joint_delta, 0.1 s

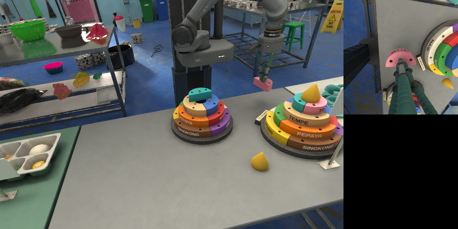R joints 37 -100 33 101 -13 53 -89, 354 244 141, -1 1 -100, 67 74 0, 7. Torso joints 776. Base. Camera 1135 -306 582, -81 9 -57, 18 98 -10

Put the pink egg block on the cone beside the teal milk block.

R565486451506482556564493 T501 B500500500
